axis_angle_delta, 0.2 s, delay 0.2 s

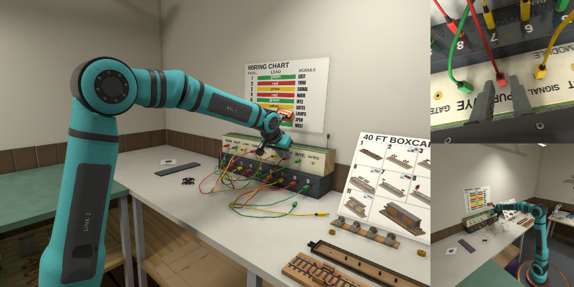R 712 -502 145, 59 -38 -72, 54 84 0, 23. Camera -336 -447 417, 95 22 -21, 22 -97 0

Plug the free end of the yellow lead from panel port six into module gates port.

position: -0.4 0.2 0.4; rotation: -0.48 -0.87 -0.03 0.5; gripper: 2.6
